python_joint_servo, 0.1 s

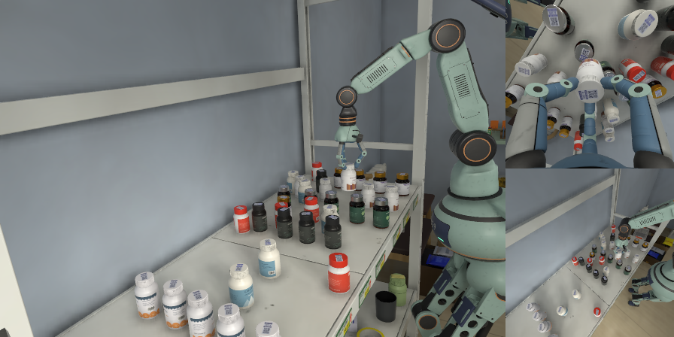R joints 10 4 115 2 55 2, 381 -61 218, 0 1 -100, 98 -22 -1, 37, tips 0 -27 145, 23 13 146, -22 13 145. Torso joints 291. Base. Camera 588 1271 601, 11 -96 -27, -99 -9 -8
arm.servo_j([0.168, 0.063, 2.012, 0.039, 0.956, 0.031])
arm.gripper.move(0.037)
arm.move_thumb(0.000, -0.027, 0.145)
arm.move_index(0.023, 0.013, 0.146)
arm.move_middle(-0.022, 0.013, 0.145)
torso.move(0.291)
base.move(0.000, 0.000, 0.000)

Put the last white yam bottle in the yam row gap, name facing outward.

arm.servo_j([0.321, 0.104, 1.991, 0.046, 0.935, -0.287])
arm.gripper.move(0.022)
arm.move_thumb(0.000, -0.010, 0.138)
arm.move_index(0.001, 0.001, 0.134)
arm.move_middle(0.000, 0.002, 0.134)
